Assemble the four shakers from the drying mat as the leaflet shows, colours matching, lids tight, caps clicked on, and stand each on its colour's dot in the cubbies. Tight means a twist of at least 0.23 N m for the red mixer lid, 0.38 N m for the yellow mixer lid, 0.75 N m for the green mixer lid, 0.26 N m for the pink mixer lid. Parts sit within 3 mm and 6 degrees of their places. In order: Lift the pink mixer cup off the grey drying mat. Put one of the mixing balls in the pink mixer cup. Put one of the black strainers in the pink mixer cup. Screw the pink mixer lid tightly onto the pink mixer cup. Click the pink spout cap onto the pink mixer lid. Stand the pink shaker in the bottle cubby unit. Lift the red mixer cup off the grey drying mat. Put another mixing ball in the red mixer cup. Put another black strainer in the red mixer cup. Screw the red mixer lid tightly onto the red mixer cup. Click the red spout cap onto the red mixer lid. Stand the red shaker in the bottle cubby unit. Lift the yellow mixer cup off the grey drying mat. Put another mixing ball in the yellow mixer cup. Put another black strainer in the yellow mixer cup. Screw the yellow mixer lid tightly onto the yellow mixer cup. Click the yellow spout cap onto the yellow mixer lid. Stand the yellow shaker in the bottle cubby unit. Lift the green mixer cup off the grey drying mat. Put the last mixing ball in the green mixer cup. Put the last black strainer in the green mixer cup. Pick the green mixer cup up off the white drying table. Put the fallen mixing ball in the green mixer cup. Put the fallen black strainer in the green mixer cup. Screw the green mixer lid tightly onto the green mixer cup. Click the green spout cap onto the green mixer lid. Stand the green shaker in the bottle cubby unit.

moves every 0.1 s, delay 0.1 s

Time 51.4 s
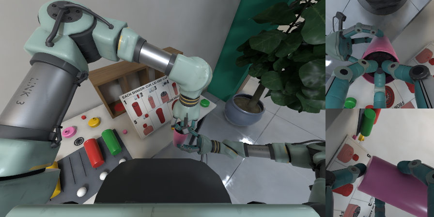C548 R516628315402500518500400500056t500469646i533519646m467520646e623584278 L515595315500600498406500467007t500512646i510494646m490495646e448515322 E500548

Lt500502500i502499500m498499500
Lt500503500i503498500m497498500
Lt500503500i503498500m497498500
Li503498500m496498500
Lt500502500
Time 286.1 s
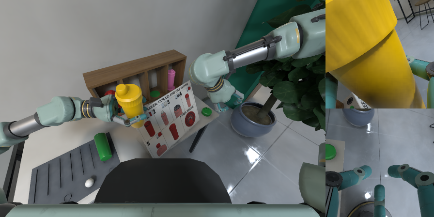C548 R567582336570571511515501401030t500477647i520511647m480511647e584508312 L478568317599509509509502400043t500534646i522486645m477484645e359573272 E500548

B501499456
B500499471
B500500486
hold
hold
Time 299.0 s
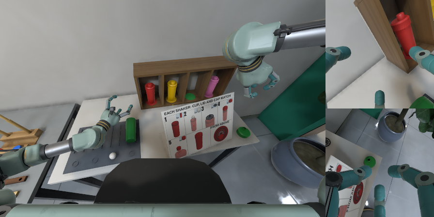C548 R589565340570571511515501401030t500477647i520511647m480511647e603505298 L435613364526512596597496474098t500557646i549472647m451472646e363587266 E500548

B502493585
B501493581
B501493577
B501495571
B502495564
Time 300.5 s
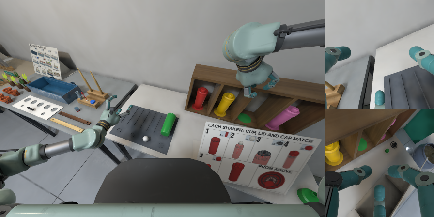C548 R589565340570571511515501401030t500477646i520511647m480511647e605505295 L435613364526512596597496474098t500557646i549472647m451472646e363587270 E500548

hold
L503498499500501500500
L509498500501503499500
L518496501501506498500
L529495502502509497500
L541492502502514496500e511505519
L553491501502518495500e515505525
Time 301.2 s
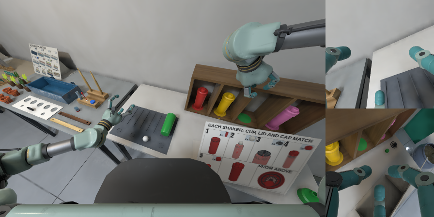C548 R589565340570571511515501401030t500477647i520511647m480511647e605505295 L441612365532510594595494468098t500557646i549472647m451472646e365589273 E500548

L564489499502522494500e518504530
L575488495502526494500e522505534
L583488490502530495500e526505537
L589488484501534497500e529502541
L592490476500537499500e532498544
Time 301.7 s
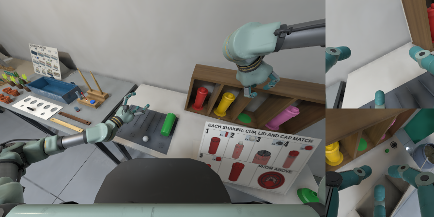C548 R589565340570571511515501401030t500477647i520511647m480511647e605505295 L465609364558505582581489443098t500557646i549472647m451472646e371591282 E500548

L593492469499539502500e536493548
L592497461498541506500e539489549
L587502454497542510500e543484550
L579508449496542515500e546479550
L568515447497541521500e548475548
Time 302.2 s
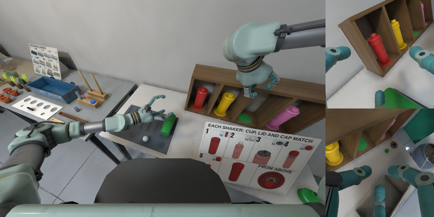C548 R589565340570571511515501401030t500477647i520511647m480511647e604505295 L506607349593509536537490408098t500557646i549472647m451472646e389586304 E500548

L555522447497539526500
L541528451499537530500e552465543
L526533458501533535500e552463538
L512535467503529538500e554461534
L500535478506524540500e553459529
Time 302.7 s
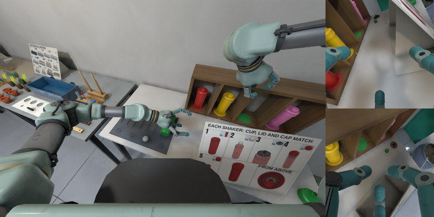C548 R589565340570571511515501401030t500477647i520511647m480511647e604505295 L524617330591540491494492401098t500557646i549472647m451472646e404576318 E500548

L489533490508520541500e552455525
L480528501511516541500e551455520
L474522511513512540500e547458515
L470515519514509538500e545460511
L470509524515506535500e540465508
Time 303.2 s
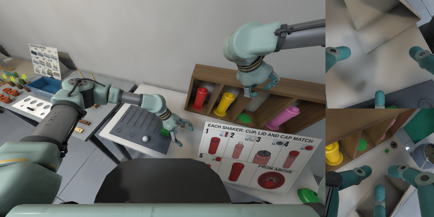C548 R589565340570571511515501401030t500477647i520511647m480511647e604505294 L520631325553582477471492405098t500557646i549472647m451472646e423559328 E500548

L471503527516504531500e535466504
L474497527515503527500e532471502
L477493525514502522500e528477501
L481493521512501518500e523483500
L486493516509501513500
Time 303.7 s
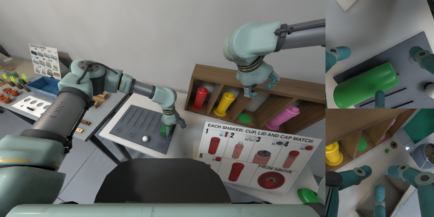C548 R589565340570571511515501401030t500477647i520511647m480511647e604505295 L508634336513599494467498406098t500557646i549472647m451472646e437546329 E500548

L490495510506500508500
L494496505503500504500
L497497501502500502500
hold
hold
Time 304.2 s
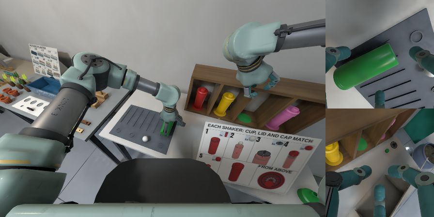C548 R589565340570571511515501401030t500477647i520511647m480511647e604505295 L504632341501600502466502406098t500557646i549472647m451472646e441541329 E500548

hold
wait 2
L498499499
L497499498
hold
hold
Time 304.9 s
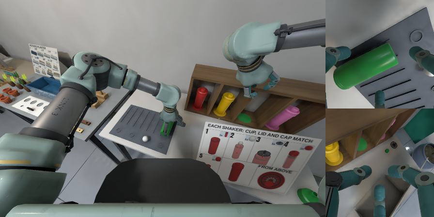C548 R589565340570571511515501401030t500477647i520511647m480511647e604505295 L504632341501600503466503406098t500557646i549472647m451472646e441541329 E500548

hold
L494509504t500497500i498501500m503502500
L490520508499500500500t500495500i496503500m505503500
L488533510
L490537508t500497500i496502500
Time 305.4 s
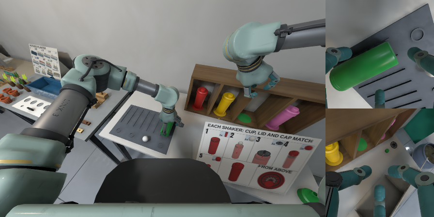C548 R589565340570571511515501401030t500477647i520511647m480511647e604505295 L502636342501600502466502406091t500554646i547473647m454473646e440543329 E500548

L493535504i498501500
L497529501t500498500
L499521500t500497500i494503500m506503500
L499514499t500499500i499500500m501500500
L499507499
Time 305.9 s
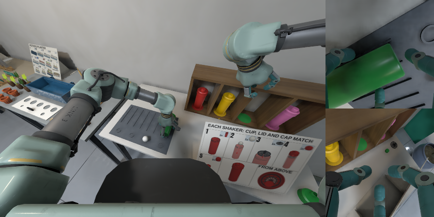C548 R589565340570571511515501401030t500477647i520511647m480511647e604505294 L500648344500600501466501406083t500550646i542476647m458476646e440554329 E500548

Li502499500
hold
hold
Lt500496500i496502500m504502500
Lt500488500i490506500m510506500
Lt500488500i490506500m510506500
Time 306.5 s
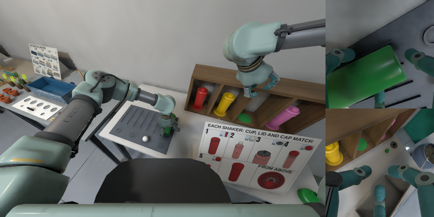C548 R589565340570571511515501401030t500477647i520511647m480511647e604505294 L500650344501600502466502406083t500550646i543475647m457475646e440555329 E500548

Lt500488500i490506500m510506500
Lt500488500i493504500
Lt500496499i494503498m506503499
L499499499t500487495i481511493m519511494
Lt500479492i469517486m531518487
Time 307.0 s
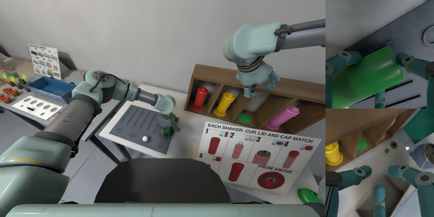C548 R589565340570571511515501401030t500477647i520511647m480511647e604505295 L500650344501600502466502406062t500536647i535480647m465480647e440555329 E500548

L499496499t500476490i466518484m534518484
L500481498500502498500t500477491i467517485
L501465498499506496500
L503459496498518487500t500478492
L505466494498530479500
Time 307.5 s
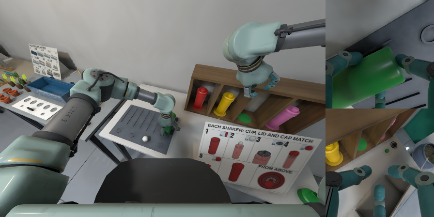C548 R589565340570571511515501401030t500477647i520511647m480511647e604505294 L500644344503600501463502407058t500534645i533482646m466482646e437551329 E500548

L505484492499537471500
L505500492501538467500
L505510493503534465500
L506512493506530465500i467516485m534516484
L506510494509525464500
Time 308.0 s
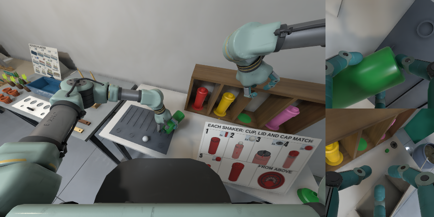C548 R589565340570571511515501401030t500477647i520511647m480511647e604505294 L504640341539591490430523433058t500534645i533482646m466482646e415568324 E500548

L506507494511520464500
L504503494513516464500
L502499494515512464500i466515485
L500493493517509464500
L498488492519506464500
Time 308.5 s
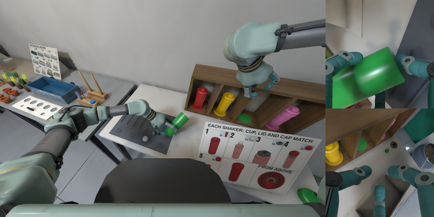C548 R589565340570571511515501401030t500477647i520511647m480511647e604505294 L508642339572568487434561456058t500534645i533482646m467481646e404588313 E500548

L497480491520503465500
L497475490521501466500
L497470490522499467500i466515485m535515484
L496468491522497468500
L495469492520496472500
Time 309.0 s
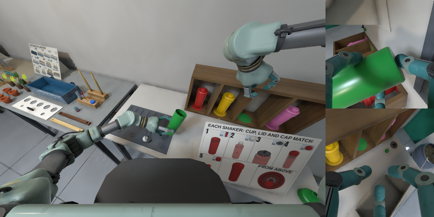C548 R589565340570571511515501401030t500477646i520511647m480511647e605505295 L508634337595530496470593479058t500534645i533481646m466481646e398609294 E500548

L495474493517496476500
L496482495512497484500
L498490497
hold
Lt500479493i465514485
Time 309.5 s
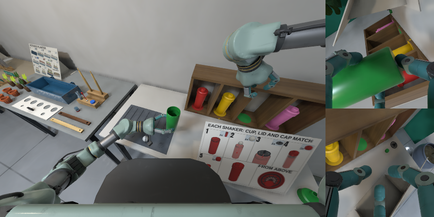C548 R589565340570571511515501401030t500477647i520511647m480511647e604505295 L506624335600500503500600500058t500534645i533481646m467481646e401622280 E500548

hold
hold
R485509499501504504500t500491500i507504500m493504500 L496494481500503500500
R470519499501508509500t500489500i510506500m491506500 L493490464500507500500t500480493m536515484e482494492
R454530499502513514500m492505500 L489486446500511500500
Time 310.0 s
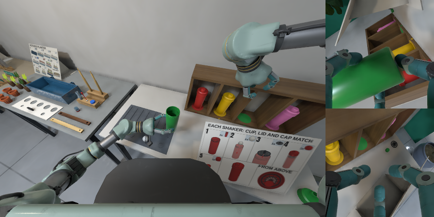C548 R586568340568573510512502401042t500470647i525514647m475514647e602505297 L505622331600500501500600500058t500534645i533481646m467481646e399621278 E500548

R446534500502515516500 L487484438500513500500
R442536500502516517500 L486482434500513500500
R440536501502516517500 L487482434500513500500
R440536501503516517500 L488484441500512500500
R440535502503516516500 L491487451500510500500
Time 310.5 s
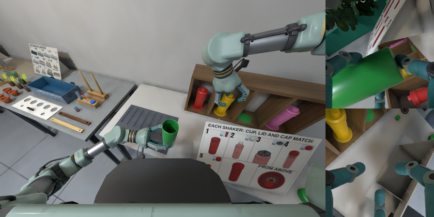C548 R564582340551586499490505401052t500466647i530517647m471517647e592510308 L501616306599500485500600500058t500534645i533481646m467481646e388617271 E500548

R440535503503516516500 L494491468500507499500e489493495
R440534505503515515500 Lt500481493i464514484m536514483e495496499
R440534506503515514500
R440534506503514514500 L500498498500501500500
R439533506503513513500
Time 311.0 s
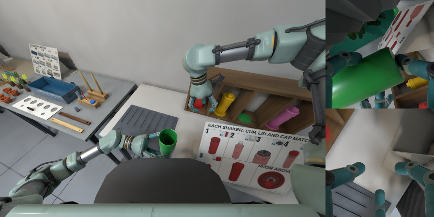C548 R539596343533594494469505405052t500466647i530517647m471517647e581520318 L499614298598499479500600499058t500534645i533481646m467481646e385616269 E500548

R439533505503512513500
R438532504503511512500
R438532502504510511500
R438531499504509510500
R437530496504508509500
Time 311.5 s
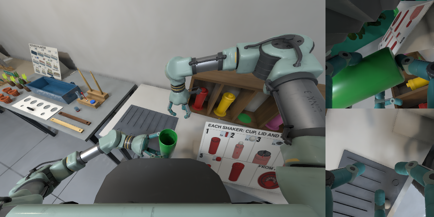C548 R517609345519598493455502411052t500466647i530517647m471517647e571529324 L499614298598500478500600499058t500534645i533481646m467481646e385616269 E500548

R437528490504507509500
R437527484504506508500 Lt500482494i464513485m536513484
R439525477504505508500
R440524472503504507500
R443525469503503507500
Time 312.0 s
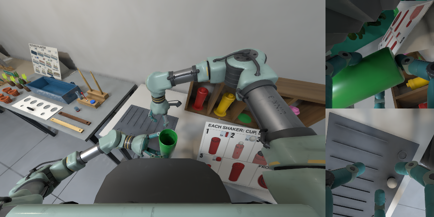C548 R492620340508600497447502415052t500466647i530517647m471517647e554538328 L499614298598500478500600499058t500534645i533481646m467480646e385616269 E500548

R448527469502502506500
R460530475502502505500
R474531483
R487523491501501503500
R496513496
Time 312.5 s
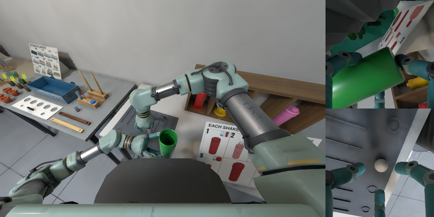C548 R474633331501600500444500417052t500466647i530517647m471517647e539549329 L499614298598500478500600499058t500534645i533481646m467480646e385616269 E500548

hold
hold
hold
hold
Lt500483495i463512484m536513483
hold
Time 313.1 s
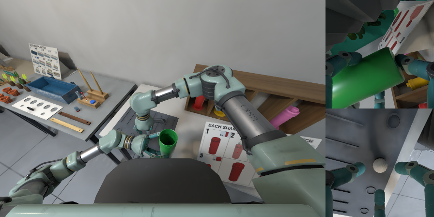C548 R473634330500600500444500417052t500466647i530517647m471517647e539550329 L499614298598500478500600499058t500534645i533481646m467480646e385616269 E500548

R502499500 L503499499
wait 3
R501498499
hold
hold
R495510499
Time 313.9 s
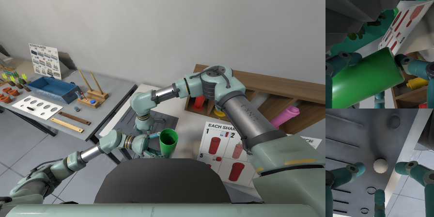C548 R473634331500600500444500417052t500466647i530517647m471517647e539550329 L500614298598500478500600499058t500533646i533480646m466480646e385616269 E500548

R489521498
R487534498
R489537498501500499500 Lt500485495i464512485m537512483
R494535499
R498529499
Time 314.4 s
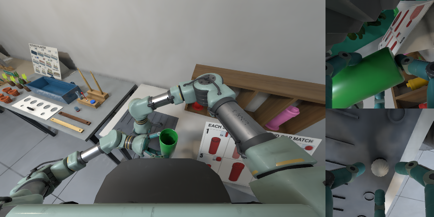C548 R469645331501600500444500417052t500466647i530517647m471517647e534560327 L500615298598500478500600499058t500533646i533480646m467480646e386616269 E500548

R501521499
R501514499
R501507499
hold
hold
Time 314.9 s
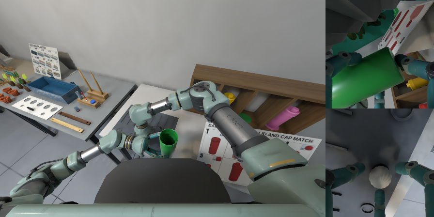C548 R469652331501600500444501417052t500466647i530517647m471517647e533565327 L500614298598500478500600499058t500533646i533480646m467480646e385616269 E500548

hold
Rt500504500i496498500m504498500
Rt500512500i490494500m511494500
Rt500512500i490494500
R501499499t500512500i489494500m511494500
Rt500502499i496498498m504498498
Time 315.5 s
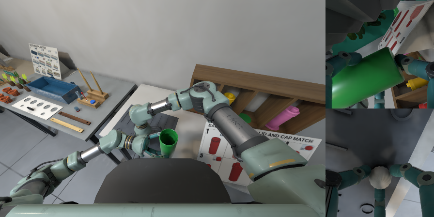C548 R469652331501600500444501417031t500478647i521512647m480512647e533565327 L500614298598500478500600499058t500533646i533480646m467480646e385616269 E500548

Rt500506497i490494495m510494495
Rt500512493i484490490m517490490 Lt500486496i463511485m537511483
Rt500515493i482490490m518489490
R501496499t500514494
R502482499500499500500
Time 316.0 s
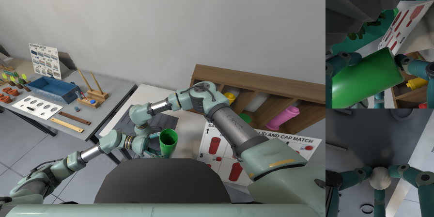C548 R469652331501600500444501417028t500479646i520511646m481511646e533565327 L500614298598500478500600499058t500533646i533480646m467480646e386616269 E500548

R503464500500496500500
R509446501502489500500
R515435501503482500500
R524431501504477500500
R531430500504474500500
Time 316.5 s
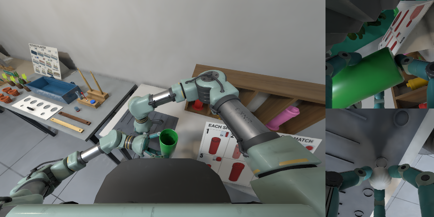C548 R472636331500600503455503411028t500479646i520511646m481511646e537555328 L500614298598500478500600499058t500533646i533480646m467480646e386616269 E500548

R535431497503473499500
R535432492502473498500
R533432485502472498500
R530433478501472498500
R527434472500471498500 Lt500487496i463510485
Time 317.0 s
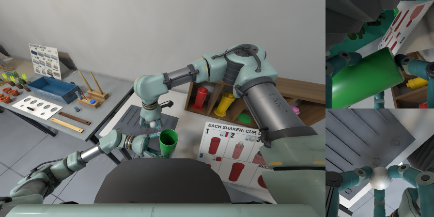C548 R484609329500600507490507401028t500479646i520511646m481511646e551535328 L500614298598500478500600499058t500533646i533480646m467480646e385616269 E500548

R525435467499471498500
R522436463498470498500
R521438459497470498500i483491492m518491491 Lm538511483
R520440456496470498500
R520444454496470498500
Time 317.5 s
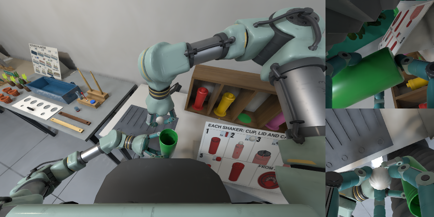C548 R493584316499600506530506405028t500479646i520511646m481511646e562517322 L499614298598500478500600499058t500533646i533480646m467479646e385616269 E500548

R519460453495470498500 Lt500488496
R518480455495471499500 Li462510485
R513506466496477499500
R508523481497485500500
R503524492
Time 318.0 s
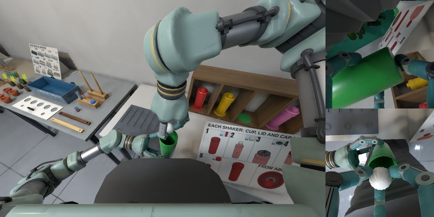C548 R500574300500600501563501423028t500479646i520511646m481511646e567509318 L499614298598500478500600499058t500533646i533480646m467479646e385616270 E500548

R501516497
Li462510484
hold
hold
hold
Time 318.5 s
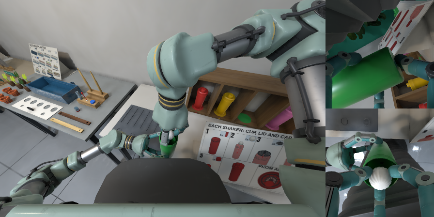C548 R500579298500600499566500425028t500479646i520511646m481511646e566515321 L499614298598500478500600499058t500533646i533480646m467479646e385616270 E500548

Rt500507497i491495496m509495496
Rt500499500i499500500m501500500
Rt500498500i501501500m499501500
Rt500498500i502501500m498501500
Rt500497500i503502500m497502500
Rt500495500i504502500m495503500
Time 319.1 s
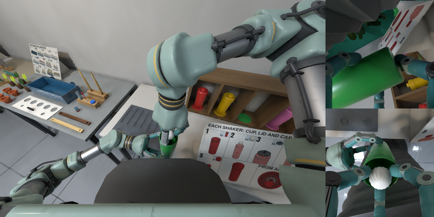C548 R500579298500600499566500425033t500476646i522513646m479512646e566515321 L499615298598500478500600499058t500533646i533480646m467479646e385616270 E500548

Rt500495500i503502500m496502500
L501499499
hold
hold
R501494499t500499500
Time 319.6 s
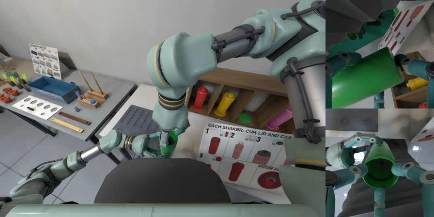C548 R500579299500600499566500425043t500471646i526515646m475515647e566515321 L499615298598500478500600499058t500533646i533480646m467479646e385616270 E500548

R501484499
R501475499
R501469499
R501473498
hold
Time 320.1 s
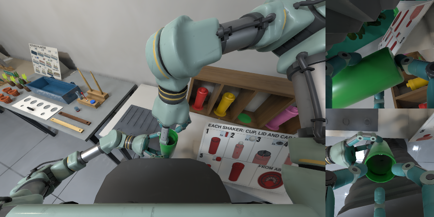C548 R500574299500600499566500425043t500470646i526515646m474515647e567510318 L499615298598500478500600499058t500533646i533480646m467479646e385616269 E500548

hold
R501497499
hold
hold
hold
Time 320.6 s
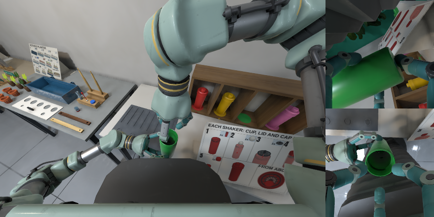C548 R500569299500600499566500425043t500470646i526515646m474515647e568507317 L499615298598500478500600499058t500533646i533480646m467479646e385616270 E500548

B499496500
B496490500
B493481501
B490473501
B488465500
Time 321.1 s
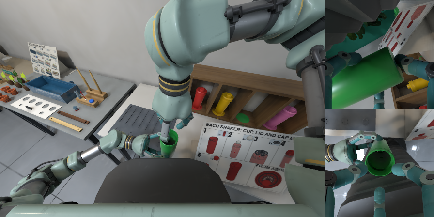C548 R501569298500600499566499425043t500470646i526515646m474515647e569507316 L500615298598499478500600499058t500533646i533480646m467479646e386616270 E500548

B485458500
B483451500
B480445501
B479440500
B477436501
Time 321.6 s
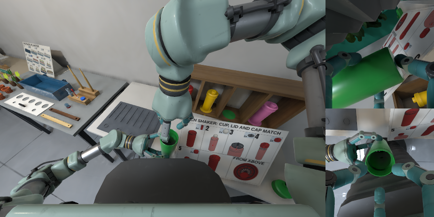C548 R501569298500600499566500425043t500470646i526515646m474515647e566507317 L500615298598500478500600499058t500533646i533480646m467479646e383616271 E500548

B476432500
B474429501
B474427500
B473426501
B474426500
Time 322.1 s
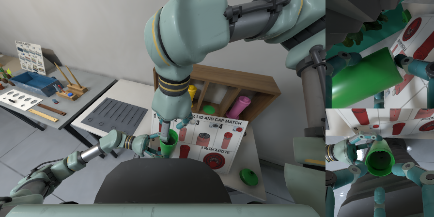C548 R500569298500600499566500425043t500470646i526515646m474515647e564507318 L500615298598500478500600499058t500533646i533480646m467479646e382616271 E500548

B474427501
B475429500
B475431501
B477435500
B478439501
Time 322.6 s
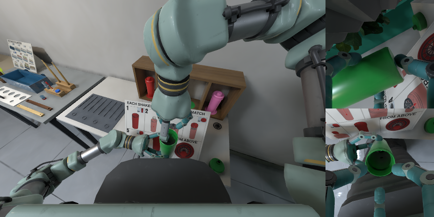C548 R500569299499600499566500425043t500470646i526515646m474515647e564507318 L499615298598500478500600499058t500533646i533480646m467479646e382616271 E500548

B480445500
B482450501
B485457500
B488464500
B490472500
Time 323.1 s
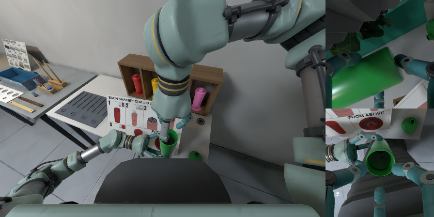C548 R500569299499600499566500425043t500470646i526515646m474515647e567508317 L499615299598500478500600499058t500533646i533480646m467479646e384616270 E500548

B493480500
B496488500
hold
hold
hold
